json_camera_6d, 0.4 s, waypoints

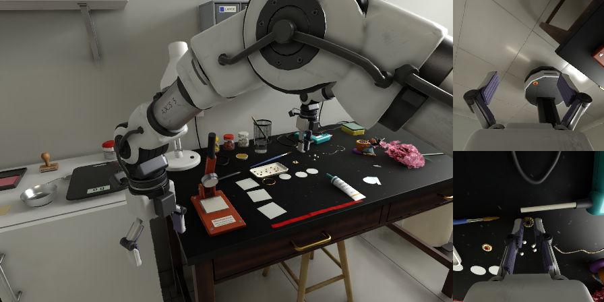R 319 -16 1150, -1 89 45, 87 -22 44, 19. L -130 183 536, 4 92 39, 60 -33 73, 96. Camera 467, -4 -92 -39
{"right": {"position": [0.319, -0.016, 1.150], "rotation": [-0.492, -0.395, 0.776, 0.870, -0.217, 0.442], "gripper": 0.019}, "left": {"position": [-0.130, 0.183, 0.536], "rotation": [-0.797, -0.207, 0.568, 0.603, -0.329, 0.727], "gripper": 0.096}}

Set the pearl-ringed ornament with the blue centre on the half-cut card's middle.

{"right": {"position": [0.315, -0.016, 1.156], "rotation": [-0.493, -0.399, 0.773, 0.870, -0.219, 0.441], "gripper": 0.015}, "left": {"position": [-0.130, 0.183, 0.537], "rotation": [-0.797, -0.208, 0.567, 0.603, -0.330, 0.726], "gripper": 0.096}}
